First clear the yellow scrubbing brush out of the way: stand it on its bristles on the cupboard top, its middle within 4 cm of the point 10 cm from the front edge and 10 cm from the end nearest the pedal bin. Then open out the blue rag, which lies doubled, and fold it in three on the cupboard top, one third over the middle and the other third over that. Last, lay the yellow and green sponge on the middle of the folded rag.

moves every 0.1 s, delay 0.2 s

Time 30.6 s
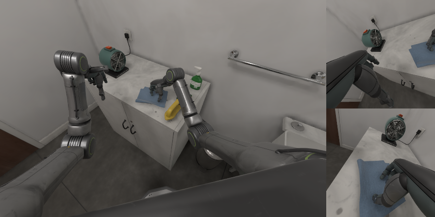C550 R486647400487598489436500577035t518519648i518592649m507552589r488548579l475546571e543630319 L419609379500600500519500402083t518513647i519376648m507448588r488453581l474454572e412621303

R503474502500503501500 L521511525500506497500t500490501i500513501
R506471507500508501500t501500500 L530516536500509496500t500490500i500511500
R510477512499513501500 L537520544500511495500t500490500i500510500
R512485516499518501500 L540521549500512495500t500490500i500510500
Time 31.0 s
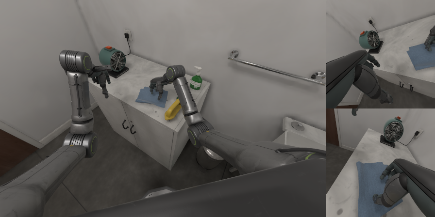C550 R486642400486598489437500578035t517519648i518592649m507552589r488548579l475546571e544629320 L423612384502600499515499401067t518504648i518390649m507448588r488452579l474454571e414621304

R514493518499521501500 L541523551500512495500t500489500i500510500
R515497518499522501500 L541523552500512494500t500489500i500511500
R515497519500522501500 L541523551500512494500t500490500i500511500
R514498518500522501500 L541522550501511494500t500490500i500505500
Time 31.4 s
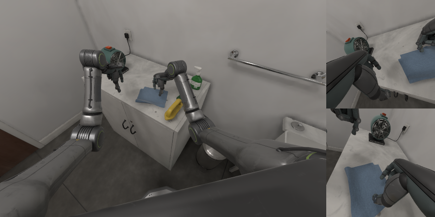C550 R490637406483598490455501589035t518519648i518592649m507552589r488548579l475546571e545627322 L436619400507600497501497400047t518491648i518403649m507448588r488452579l474454571e421617308

R513498517499521501500 L539520547501511495500t500490500i500505500
R512498515499518501500 L535518543501510495500t500499500i500504500
R511498514500516501500 L531516539501509495500t501488498i502517497m500500498r500500497l501499498
R509498512500515500500 L531517532501508495500t500499500i500501500m500500501r500500499l501499500
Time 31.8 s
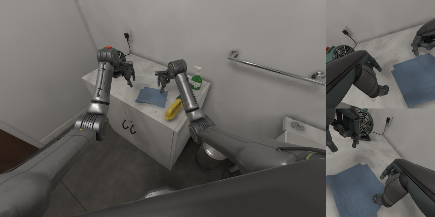C550 R494637412479598494478501598035t518519648i518592649m507552589r488548579l475546571e545626323 L450627417513599494487495401030t518479648i518412649m507448588r488452579l474454571e427607316

R508499510500514500500 L535521524502508495500t499497500m500500501
R506498508500511500500 L534521514502508496500r500500501l500500501
R505499505500508500500 L529518504501507497500t500499500
R503499503 L519511498
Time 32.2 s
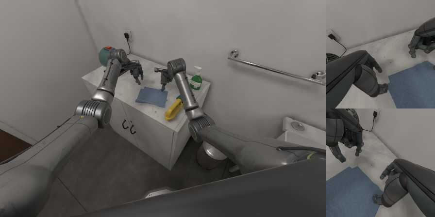C550 R497637417478597497495502600035t518519648i518592649m507552589r488548579l475546571e544625324 L461634428517598492477496403025t518475648i518415649m508448589r488452578l475453571e432595323

R501499500500502500500 L510506496501502498500
hold
hold
hold
